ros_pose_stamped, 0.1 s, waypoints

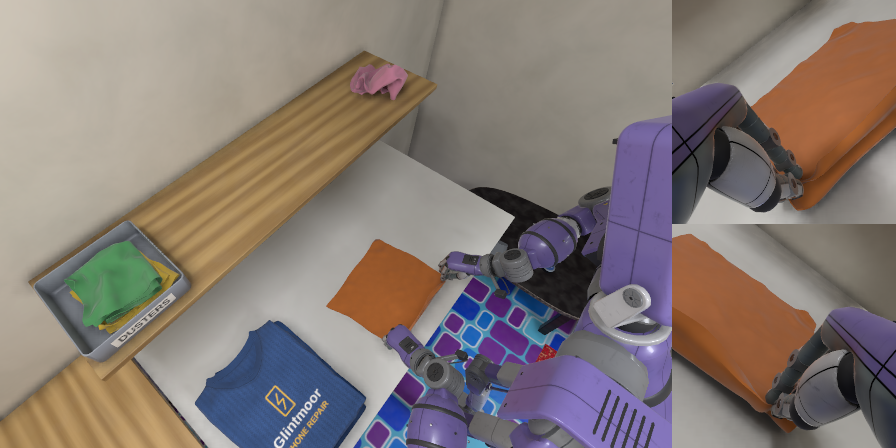R 353 -135 815, 19 10 -98, 96 20 21, 0, tips 13 44 124, 22 49 125, 3 51 126, -12 47 122. L 354 125 815, 19 -9 -98, -96 21 -21, 0, tips 17 -38 125, 22 -51 126, 5 -39 121, -12 -47 121. Base. Camera 305 451 1826, 36 -42 -83, -76 -65 0
right_pose: {position: {x: 0.3525, y: -0.1348, z: 0.8148}, orientation: {x: 0.625, y: 0.773, z: 0.099, w: 0.045}}
right_gripper: {position: 0.0000}
right_thumb: {thumb_x: 0.0130, thumb_y: 0.0440, thumb_z: 0.1236}
right_index: {index_x: 0.0219, index_y: 0.0494, index_z: 0.1249}
right_middle: {middle_x: 0.0025, middle_y: 0.0511, middle_z: 0.1264}
right_ring: {ring_x: -0.0124, ring_y: 0.0470, ring_z: 0.1218}
left_pose: {position: {x: 0.3537, y: 0.1250, z: 0.8146}, orientation: {x: -0.621, y: 0.776, z: -0.096, w: 0.046}}
left_gripper: {position: 0.0000}
left_thumb: {thumb_x: 0.0168, thumb_y: -0.0382, thumb_z: 0.1245}
left_index: {index_x: 0.0221, index_y: -0.0509, index_z: 0.1259}
left_middle: {middle_x: 0.0048, middle_y: -0.0385, middle_z: 0.1212}
left_ring: {ring_x: -0.0123, ring_y: -0.0471, ring_z: 0.1211}
base: {forward: 0.0000, left: 0.0000, turn_left: 0.000}

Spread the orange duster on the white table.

right_pose: {position: {x: 0.3494, y: -0.1350, z: 0.8116}, orientation: {x: 0.624, y: 0.774, z: 0.099, w: 0.045}}
right_gripper: {position: 0.0003}
right_thumb: {thumb_x: 0.0210, thumb_y: 0.0844, thumb_z: 0.0982}
right_index: {index_x: 0.0187, index_y: 0.0257, index_z: 0.1109}
right_middle: {middle_x: 0.0056, middle_y: 0.0349, middle_z: 0.1172}
left_pose: {position: {x: 0.3503, y: 0.1251, z: 0.8112}, orientation: {x: -0.621, y: 0.777, z: -0.096, w: 0.046}}
left_thumb: {thumb_x: 0.0215, thumb_y: -0.0804, thumb_z: 0.0990}
left_index: {index_x: 0.0178, index_y: -0.0221, index_z: 0.1108}
left_middle: {middle_x: 0.0057, middle_y: -0.0340, middle_z: 0.1178}
left_ring: {ring_x: -0.0123, ring_y: -0.0475, ring_z: 0.1212}
base: {forward: 0.0004, left: -0.0004, turn_left: 0.000}
